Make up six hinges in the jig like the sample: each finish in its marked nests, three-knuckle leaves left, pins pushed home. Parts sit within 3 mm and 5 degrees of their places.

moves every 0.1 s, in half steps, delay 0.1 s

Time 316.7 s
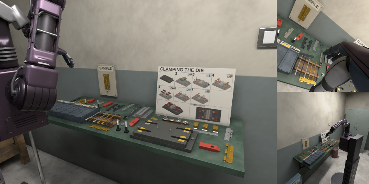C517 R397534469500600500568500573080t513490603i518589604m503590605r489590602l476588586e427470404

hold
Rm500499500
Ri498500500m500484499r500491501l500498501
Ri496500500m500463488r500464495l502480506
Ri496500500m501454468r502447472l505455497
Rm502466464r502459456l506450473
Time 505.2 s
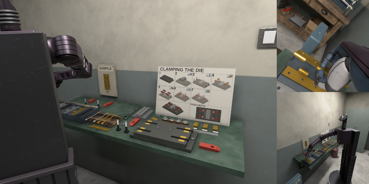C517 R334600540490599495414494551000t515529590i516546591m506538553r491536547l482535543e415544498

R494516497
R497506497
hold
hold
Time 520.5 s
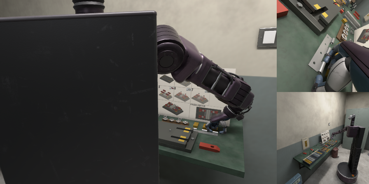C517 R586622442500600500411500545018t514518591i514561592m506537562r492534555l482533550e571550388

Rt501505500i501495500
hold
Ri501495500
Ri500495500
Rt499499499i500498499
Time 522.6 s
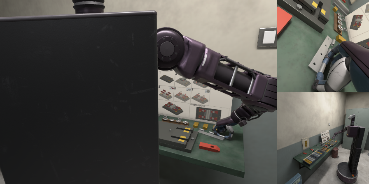C517 R589621430500600500431500573010t515523591i515554592m506538553r492534548l482534543e580545366

R501498455500544500500
R500500456500544500500
R498500458500544500500
R497500462500542500500
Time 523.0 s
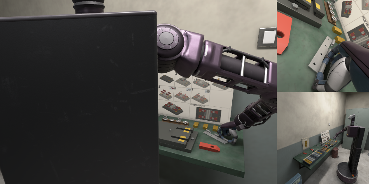C517 R590621422500600500455500589010t515523590i514554592m506538553r492535547l482535542e583537355

R497500465500542500500
R496500466500544500500
R494500471500544500500
R496500475499538501500
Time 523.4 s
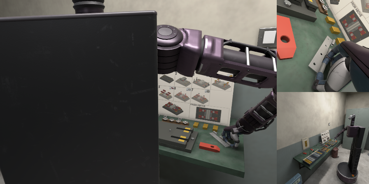C517 R590621415500600500482500598010t515523591i514554592m506538553r492535547l482535542e585530349

R496500483500526500500e504482501
R491496492500516503500e495508476
R490496496500512503500e479542443
R495498493500516500500e468566425
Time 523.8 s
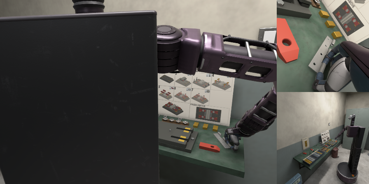C517 R589621412499600501497499600010t515523591i514554592m506538553r492535547l482535542e586525348

R502500491498520496500
R500498492500524497500
R495498490499530499500
R493500490500538500500
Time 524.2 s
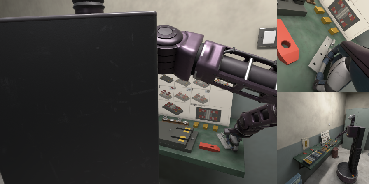C517 R589621410499600500511500599010t515523591i514554592m506538553r492535547l482535542e580537335

R495500490501542499500
R495500493501538499500
R496500496499534499500
R497500500499528499500
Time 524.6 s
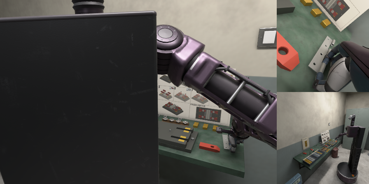C517 R589621408500600501536500593010t515523591i514554592m506538553r492535547l482535542e568551326

R497500500500522500500
R497500500501514499500
R497502500500506500500
hold
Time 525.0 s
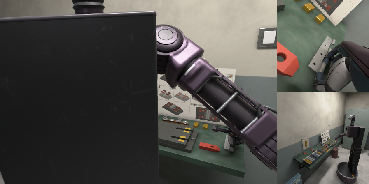C517 R588621408500600501548500588010t515523591i514554592m506538553r492535547l482535542e562558325

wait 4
R497500503
hold
R497500503
R497500503
